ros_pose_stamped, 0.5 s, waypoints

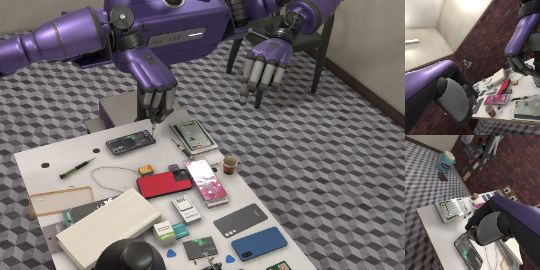R 601 -279 99, 9 -13 -99, 89 45 3, 0, tips 27 73 216, 41 93 219, 10 96 219, -18 76 98, -39 73 89. L 769 -28 206, 35 -51 -79, -45 65 -62, 0, tips 37 -77 140, 30 -84 218, 11 -76 130, -17 -70 116, -38 -68 105. Camera 1810 -852 1126, -65 42 -64, 48 87 8
right_pose: {position: {x: 0.6006, y: -0.2793, z: 0.0989}, orientation: {x: 0.525, y: 0.848, z: -0.030, w: 0.072}}
right_gripper: {position: 0.0000}
right_thumb: {thumb_x: 0.0267, thumb_y: 0.0726, thumb_z: 0.2164}
right_index: {index_x: 0.0412, index_y: 0.0929, index_z: 0.2187}
right_middle: {middle_x: 0.0102, middle_y: 0.0964, middle_z: 0.2188}
right_ring: {ring_x: -0.0179, ring_y: 0.0757, ring_z: 0.0977}
right_little: {little_x: -0.0392, little_y: 0.0729, little_z: 0.0891}
left_pose: {position: {x: 0.7693, y: -0.0284, z: 0.2058}, orientation: {x: -0.282, y: 0.902, z: -0.311, w: 0.097}}
left_gripper: {position: 0.0000}
left_thumb: {thumb_x: 0.0369, thumb_y: -0.0768, thumb_z: 0.1405}
left_index: {index_x: 0.0304, index_y: -0.0840, index_z: 0.2180}
left_middle: {middle_x: 0.0106, middle_y: -0.0759, middle_z: 0.1302}
left_ring: {ring_x: -0.0175, ring_y: -0.0703, ring_z: 0.1160}
left_little: {little_x: -0.0385, little_y: -0.0682, little_z: 0.1049}

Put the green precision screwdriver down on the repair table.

right_pose: {position: {x: 0.6005, y: -0.2850, z: 0.0950}, orientation: {x: 0.528, y: 0.847, z: -0.010, w: 0.052}}
right_thumb: {thumb_x: 0.0277, thumb_y: 0.0829, thumb_z: 0.2130}
right_index: {index_x: 0.0399, index_y: 0.0886, index_z: 0.2167}
right_middle: {middle_x: 0.0101, middle_y: 0.0900, middle_z: 0.2161}
right_ring: {ring_x: -0.0175, ring_y: 0.0752, ring_z: 0.0973}
right_little: {little_x: -0.0379, little_y: 0.0737, little_z: 0.0893}
left_pose: {position: {x: 0.7692, y: -0.0289, z: 0.2057}, orientation: {x: -0.276, y: 0.903, z: -0.314, w: 0.097}}
left_thumb: {thumb_x: 0.0375, thumb_y: -0.0774, thumb_z: 0.1410}
left_index: {index_x: 0.0304, index_y: -0.0834, index_z: 0.2178}
left_middle: {middle_x: 0.0107, middle_y: -0.0759, middle_z: 0.1301}
left_ring: {ring_x: -0.0173, ring_y: -0.0699, ring_z: 0.1168}
left_little: {little_x: -0.0387, little_y: -0.0681, little_z: 0.1055}
